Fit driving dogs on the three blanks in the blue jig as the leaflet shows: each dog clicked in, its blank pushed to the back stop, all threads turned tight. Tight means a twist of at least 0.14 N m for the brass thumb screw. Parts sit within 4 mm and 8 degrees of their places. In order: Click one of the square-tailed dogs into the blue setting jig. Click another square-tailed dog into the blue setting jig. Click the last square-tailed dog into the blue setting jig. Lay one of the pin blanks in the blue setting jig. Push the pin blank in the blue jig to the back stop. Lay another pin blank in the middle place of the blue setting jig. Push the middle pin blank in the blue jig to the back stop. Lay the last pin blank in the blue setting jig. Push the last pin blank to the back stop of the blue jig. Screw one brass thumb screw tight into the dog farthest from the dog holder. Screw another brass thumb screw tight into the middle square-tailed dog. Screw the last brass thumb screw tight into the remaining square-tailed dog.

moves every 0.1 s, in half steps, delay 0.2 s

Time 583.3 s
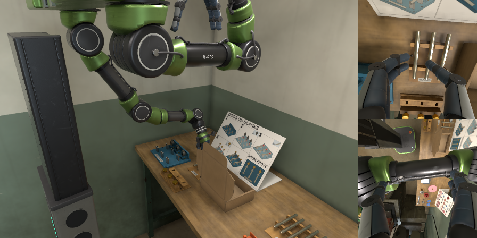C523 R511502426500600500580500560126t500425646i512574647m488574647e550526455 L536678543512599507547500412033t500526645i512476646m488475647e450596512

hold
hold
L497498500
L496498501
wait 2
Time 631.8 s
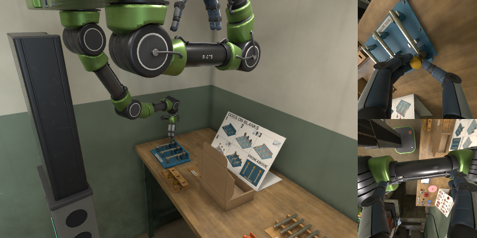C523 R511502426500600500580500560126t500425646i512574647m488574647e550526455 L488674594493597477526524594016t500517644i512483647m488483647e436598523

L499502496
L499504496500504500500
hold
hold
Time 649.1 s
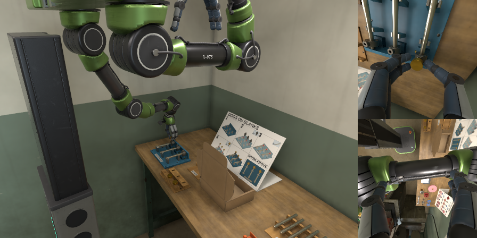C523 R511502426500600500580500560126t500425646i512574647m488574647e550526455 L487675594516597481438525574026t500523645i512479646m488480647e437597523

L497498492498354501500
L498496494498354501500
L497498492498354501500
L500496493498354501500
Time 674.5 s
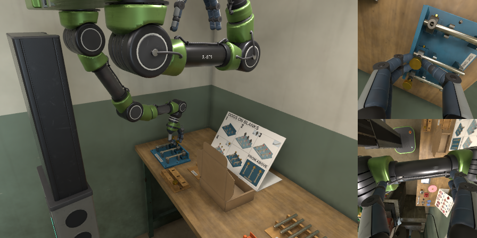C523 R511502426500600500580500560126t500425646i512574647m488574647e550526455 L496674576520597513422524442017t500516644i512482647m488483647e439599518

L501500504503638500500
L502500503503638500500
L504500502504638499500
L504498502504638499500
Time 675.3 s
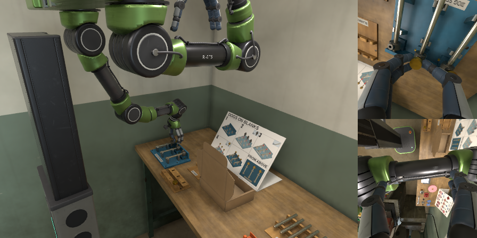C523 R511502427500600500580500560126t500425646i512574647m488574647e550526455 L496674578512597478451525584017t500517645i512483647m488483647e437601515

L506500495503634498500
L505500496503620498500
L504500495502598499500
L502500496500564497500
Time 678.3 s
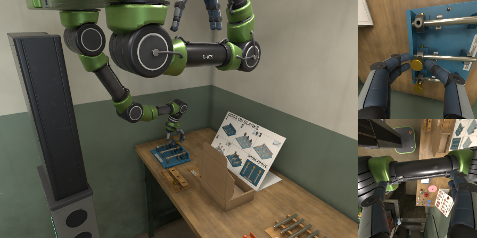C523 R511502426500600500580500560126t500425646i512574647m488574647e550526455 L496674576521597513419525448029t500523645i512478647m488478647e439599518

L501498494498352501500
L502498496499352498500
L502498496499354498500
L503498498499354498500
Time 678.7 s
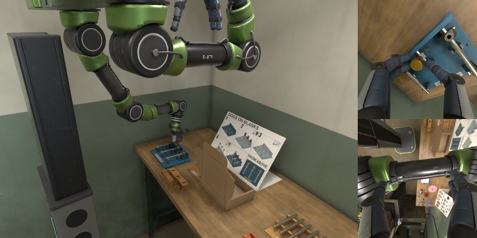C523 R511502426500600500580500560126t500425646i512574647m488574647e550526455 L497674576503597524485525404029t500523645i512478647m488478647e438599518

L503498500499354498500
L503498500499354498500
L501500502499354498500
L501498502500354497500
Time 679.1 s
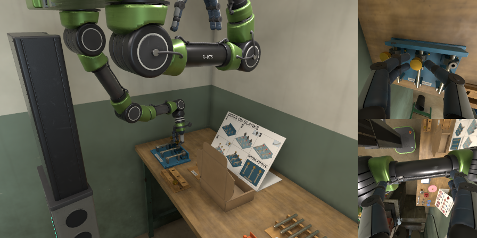C523 R511502426500600500580500560126t500425646i512574647m488574647e550526455 L497674577486597521553525419029t500523645i512478647m488478647e437600517

L501498504500354497500
L500498503502354499500
L500498503502364499500
L501498502502382499500
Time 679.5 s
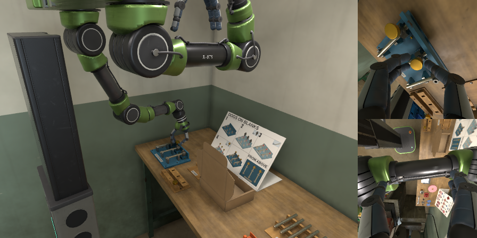C523 R511502426500600500580500560126t500425646i512574647m488574647e550526455 L497674577475597501597525496029t500523645i512478647m488478647e435602515

L501498502500414497500
L500498500502450499500
L499498498502478499500
hold
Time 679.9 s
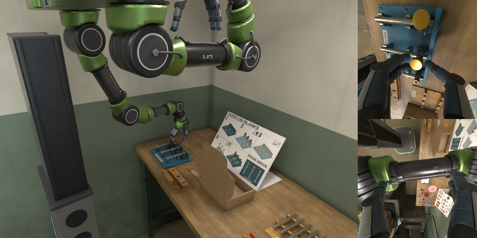C523 R511502426500600500580500560126t500425646i512574647m488574647e550526455 L497674577479597487583524551029t500523645i512478647m488478647e435602514

hold
hold
Lt500497501i500505500m500505500
Lt500496501i500506500
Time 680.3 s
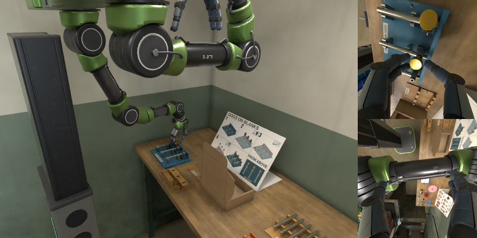C523 R511502426500600500580500560126t500425646i512574647m488574647e550526455 L497674577481597486577524559029t500523645i512478647m488478647e435602513

Li500506500m500505500
L499498498500504500500t500494500i500505500m500505500
L499498498500514500500t500496499i500503499m500503499
L500498497500530500500t500493497i500506497m500505498
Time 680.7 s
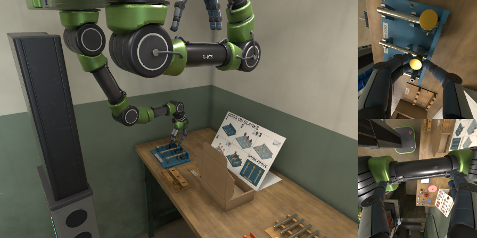C523 R511502426500600500580500560126t500425646i512574647m488574647e550526455 L497674577481597486578524558020t500519646i512482647m488483647e435602513

L499498496500568500500t500491496i500508496m500507497
L500498493500606500500t500492496m500506497
L500498493500634500500t500491497
L501496492499646498500t500490496i500507498m500506498
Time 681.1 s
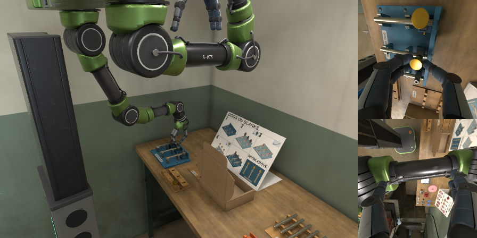C523 R512502426500600500580500560126t500425646i512574647m488574647e550526455 L497674577477597493592524530017t500518645i512484646m488484646e435602514

L498496491499650498500t500489496i500508498m500507498
L498496491499650498500t500487495i500509497m500508498
L497496492499650498500i500510496m500509497
L495496494499650498500t500486495i500511496
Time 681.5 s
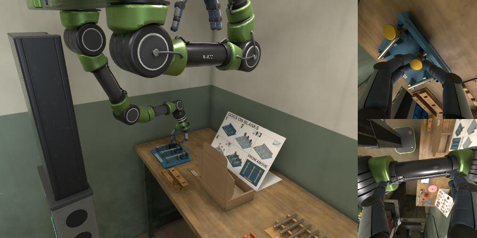C523 R511502426500600500580500560126t500425646i512574647m488574647e550526455 L497674577478597513584525451017t500518645i512484646m488485646e436601515

L495496494499650498500m500510497
L494496495497650500500
L495496496498650501500
L493496498498650501500
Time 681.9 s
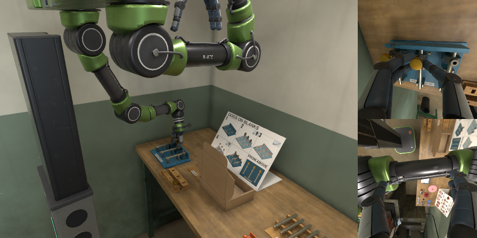C523 R511502426500600500580500560126t500425646i512574647m488574647e550526455 L496675576493597524528525407016t500518645i512484646m488485646e437600517

L494496499498650501500
L494496499498650501500
L496496501498650501500
L496496501500650503500
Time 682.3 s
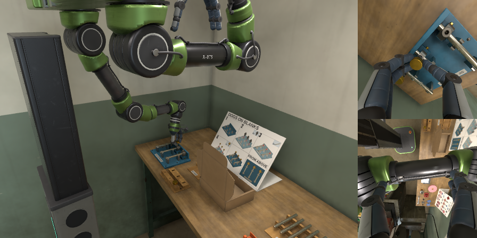C523 R511502426500600500580500560126t500425646i512574647m488574647e550526455 L496675577516597519439525425016t500518645i512484646m488485646e439599518

L497496502501650502500
L498496504501650502500
L500496503501650502500
L500496503501652502500
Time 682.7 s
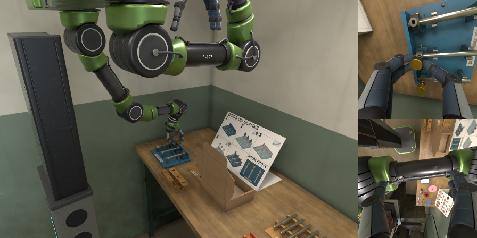C523 R511502427500600500580500560126t500425646i512574647m488574647e550526455 L496675577525597503404525486016t500518645i512484646m488485646e439599517

L502496503503652500500
L502496503503652500500
L504496502504650499500
L504496499503650498500
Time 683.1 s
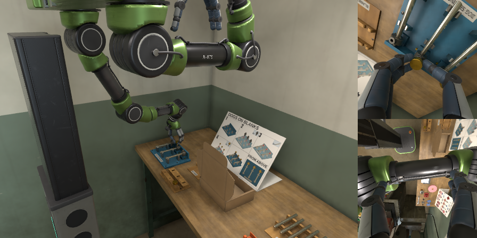C523 R511502426500600500580500560126t500425646i512574647m488574647e550526455 L496675578516597481434525571016t500518645i512484646m488485646e438600515

L504496499503650498500
L504496499503648498500
L506496498503632498500
L504496499502608496500
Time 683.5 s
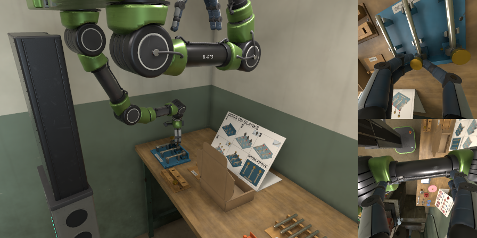C523 R512502426500600500580500560126t500425646i512574647m488574647e550526455 L497675578496597475511525596016t500518645i512485646m488485646e436602514

L503496498502570496500
L502496499502536496500
hold
hold
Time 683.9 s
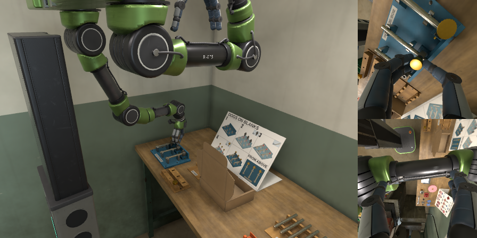C523 R511502426500600500580500560126t500425646i512574647m488574647e550526455 L497675577486597480553525581016t500518645i512484646m488485646e435602513

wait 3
L500496500
L500494500
hold
hold
Lt500489496i500508497m500507497
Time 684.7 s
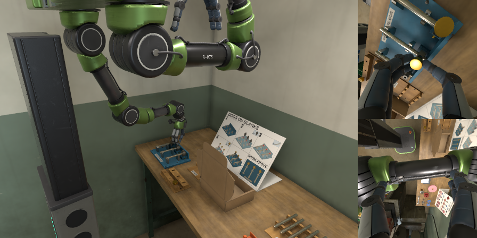C523 R511502426500600500580500560126t500425646i512574647m488574647e550526455 L497675577486597480556524579016t500518645i512484646m488485646e435602513

L500494500500494500500t500496499i500503499m500503499
L500494500500472500500t500501500i500499500m500499500
L497494500500442500500t500502500i500498500m500498500
L494496499500406500500t500503500i500497500m500497500
L493498498500378500500t500504500i500497500m500497500
L492500499500364500500t500504500i500497500m500497500
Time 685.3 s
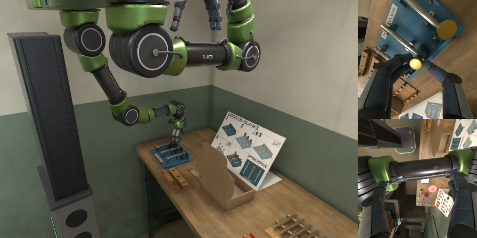C523 R511502426500600500580500560126t500425646i512574647m488574647e550526455 L497674578490597478539524589021t500520645i512481647m488482647e435602513

L492500499501356502500
L493498498501354502500t500501500m500498500
L492498496501354502500m500498500
L494498495501354502500i500499500
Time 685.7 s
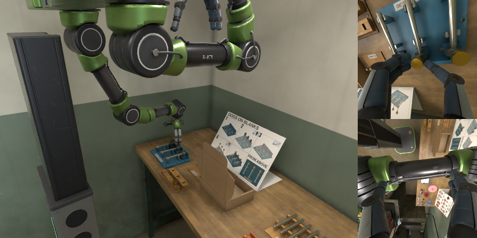C523 R511502426500600500580500560126t500425646i512574647m488574647e550526455 L496674577507597476476525594028t500524645i512479647m488479647e436601514

L494498495501354502500
L496498495500354503500
L498498494498354501500
L497498492498354501500
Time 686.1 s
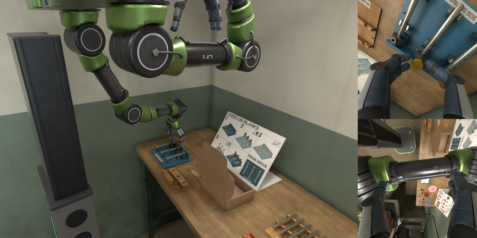C523 R511502426500600500580500560126t500425646i512574647m488574647e550526455 L496674577522597489414525545029t500524645i512478647m488478647e438600515

L498498494498354501500
L498498494498354501500
L501498494498354501500
L501498494498354501500
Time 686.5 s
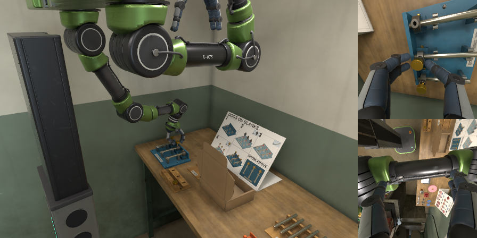C523 R511502426500600500580500560126t500425646i512574647m488574647e550526455 L496674576523597509409525465029t500524645i512477647m488478647e439599517

L501498494498354501500
L502498496497354500500
L502498496499354498500
L503498498499352498500
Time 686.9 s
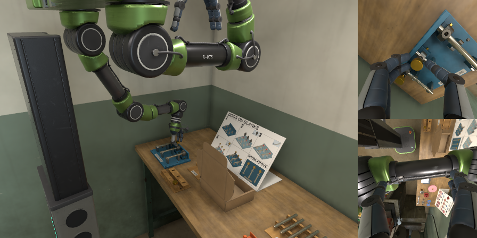C523 R511502426500600500580500560126t500425646i512574647m488574647e550526455 L497674576506597524475525406029t500524645i512477647m488478647e439599518

L503498498499352498500
L503498500499354498500
L503498500499354498500
L501498502499354498500
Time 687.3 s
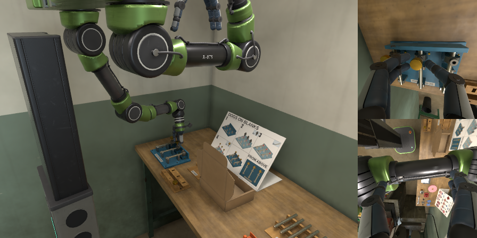C523 R511502426500600500580500560126t500425646i512574647m488574647e550526455 L497674577486597520553525419029t500524645i512477647m488478647e437600517

L501498502500354497500
L501498504502354499500
L500498503502358499500
L500498503502372499500
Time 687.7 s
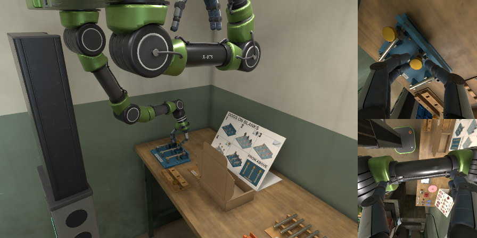C523 R511502426500600500580500560126t500425646i512574647m488574647e550526455 L497674577476597506594525476029t500524645i512477647m488478647e436601515

L501498502502396496500
L500498500503432498500
L500498500502464499500
L499498498
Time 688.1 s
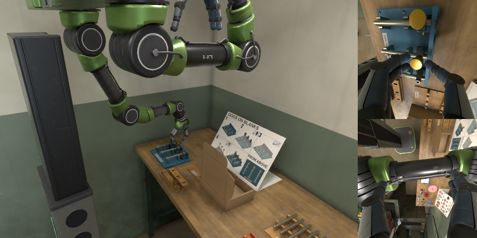C523 R511502426500600500580500560126t500425646i512574647m488574647e550526455 L497674577479597488585525546029t500524645i512477647m488478647e435602514

hold
hold
hold
L499498498500502500500t500495500i500506500m500506500
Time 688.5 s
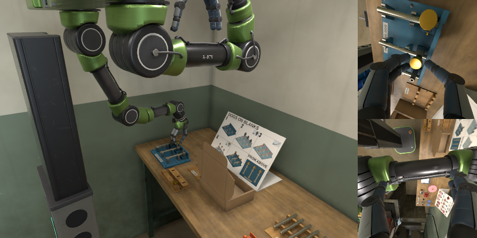C523 R511502426500600500580500560126t500425646i512574647m488574647e550526455 L497674577481597486577524559029t500524645i512477647m488478647e435602513

hold
L499498498500502500500t500495500i500506500m500506500
L499498498500504500500t500495500i500501500m500504500
L499498498500514500500t500497499i500504499m500503499
L500498497500530500500t500493497i500508497m500506497
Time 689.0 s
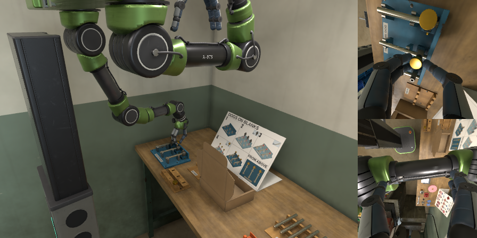C523 R511502426500600500580500560126t500425646i512574647m488574647e550526455 L497674577481597486578524558020t500519646i512481647m488482647e435602513

L499498496500568500500t500491495i500510496m500508496
L500498493500606500500t500491496
L500498493500634500500t500490497i500510497m500508498
L500496493499646498500t500488496i500510497m500508498
